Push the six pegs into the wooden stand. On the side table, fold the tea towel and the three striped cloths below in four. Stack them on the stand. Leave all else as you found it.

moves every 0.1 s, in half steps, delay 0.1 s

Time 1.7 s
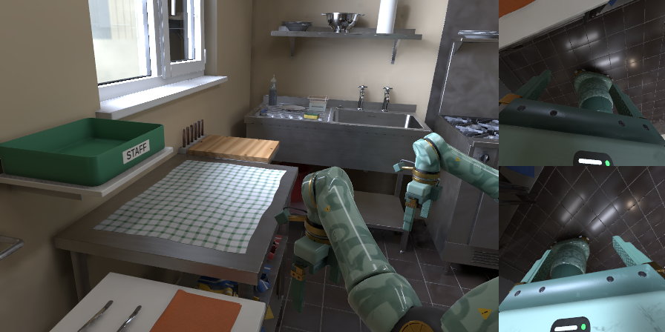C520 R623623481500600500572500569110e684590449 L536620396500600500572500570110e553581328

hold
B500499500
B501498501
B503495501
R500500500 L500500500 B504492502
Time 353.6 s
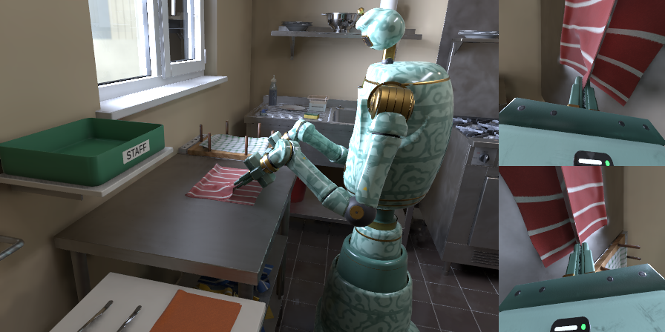C520 R515623607425564519438423516002e617621619 L493624538425564519562577484002e585618487

R531526491 L527526495e534504491
R525520494500500497500 L521520495
R518516495 L515514495
R508508497
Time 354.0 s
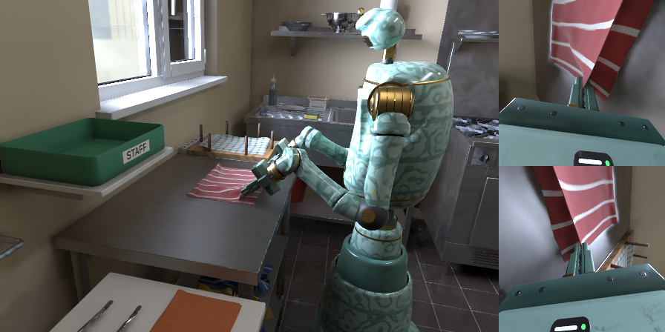C520 R522629605426564519438423516002e624622620 L498630537425564519562577484002e592619484

R503502500500500500500 L503500500
hold
R500500500
hold
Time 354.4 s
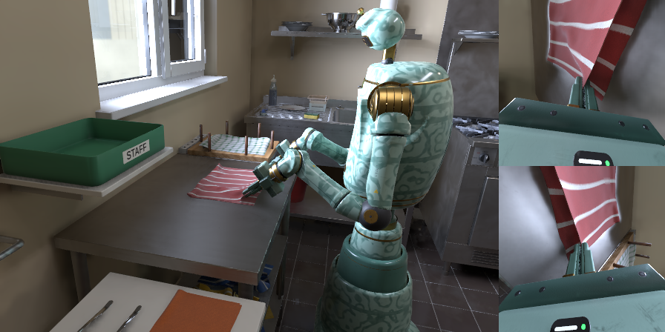C520 R523630605426564519438424516002e625622620 L500630537425564519562577484002e593619483

R504500498 L501502499
R510504498 L504506498
R514506497e510500510 L506506497
hold
hold
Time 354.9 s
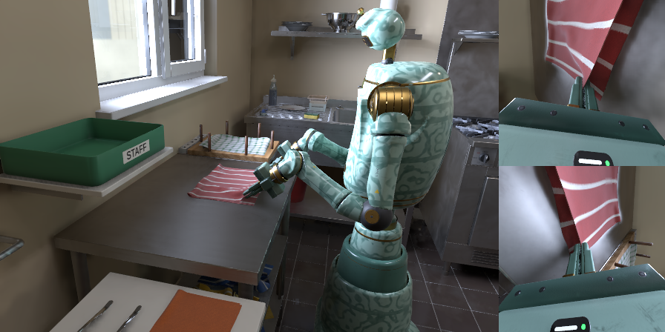C520 R525631604426564519438423516002e627622621 L500632536425564519562577484002e594619482

L500500500
hold
R500498500500500500526 L501500501500500500526
R500496500 L501496501
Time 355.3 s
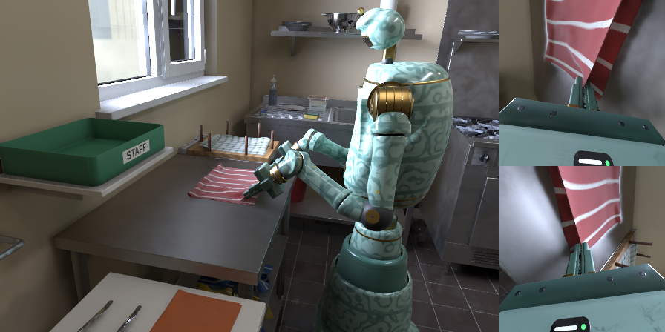C520 R525631604426564519438424516007e627622622 L500632536425564519562577484005e594619482

R500490500 L500490500
R500490500 L500488500
hold
hold
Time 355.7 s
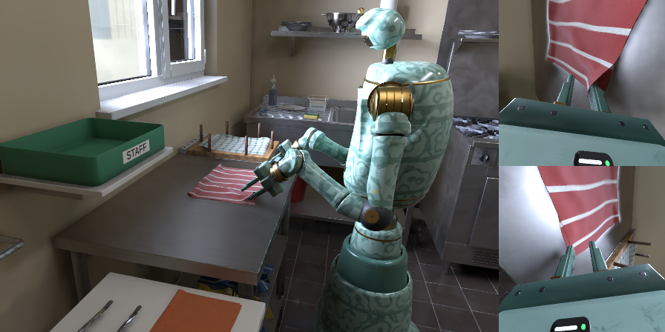C520 R525629604426564519438424516028e627622621 L500630537425564519562577484028e594619483

R511498497 L513500495
R522496494500500500503 L530498492500500500503
R535494492 L544494489
R542490491500500500510 L553492487500500497512
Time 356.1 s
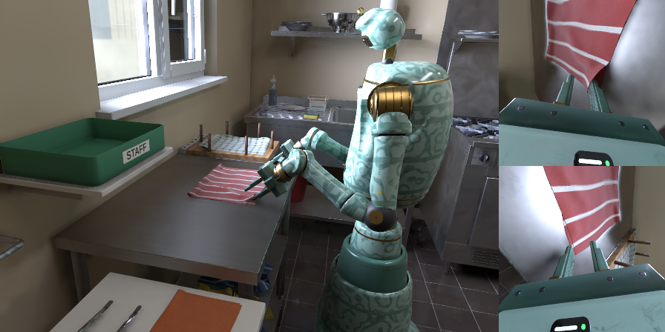C520 R528629603426564519437424516031e628622621 L504630535425564519562577484031e596619481

R545482491498500496500 L553482487498500493500
R542476491497500492500 L546474489497500492500
R524484492498500493500e496500502 L528482494
R508494497e473502540
